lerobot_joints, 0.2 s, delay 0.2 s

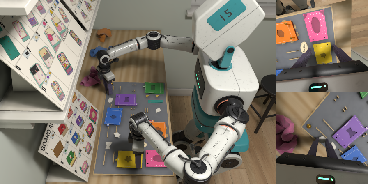R joints 89 19 -98 46 96 -86 -9, 614 -202 831, -4 0 -100, -59 81 2, 30. L joints 100 56 -104 113 93 -83 54, 420 253 861, 0 0 -100, 3 100 0, 95. Torso joints 305. Base. Camera 417 828 1863, 1 -70 -71, -100 -2 1
{"right_j1.pos": 89.0, "right_j2.pos": 18.5, "right_j3.pos": -97.7, "right_j4.pos": 46.2, "right_j5.pos": 95.8, "right_j6.pos": -85.5, "right_j7.pos": -8.7, "right_grip.pos": 24, "left_j1.pos": 100.4, "left_j2.pos": 56.1, "left_j3.pos": -104.5, "left_j4.pos": 112.8, "left_j5.pos": 93.2, "left_j6.pos": -82.7, "left_j7.pos": 54.1, "left_grip.pos": 74, "t1.pos": 304.9, "forward.pos": 0.0, "left.pos": 0.0, "turn_left.pos": 0.0}

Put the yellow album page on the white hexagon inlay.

{"right_j1.pos": 93.4, "right_j2.pos": 23.2, "right_j3.pos": -97.2, "right_j4.pos": 66.1, "right_j5.pos": 96.7, "right_j6.pos": -87.1, "right_j7.pos": -2.3, "right_grip.pos": 17, "left_j1.pos": 96.8, "left_j2.pos": 56.3, "left_j3.pos": -105.8, "left_j4.pos": 112.8, "left_j5.pos": 89.7, "left_j6.pos": -79.0, "left_j7.pos": 54.4, "left_grip.pos": 74, "t1.pos": 304.1, "forward.pos": 0.0, "left.pos": 0.0, "turn_left.pos": 0.0}
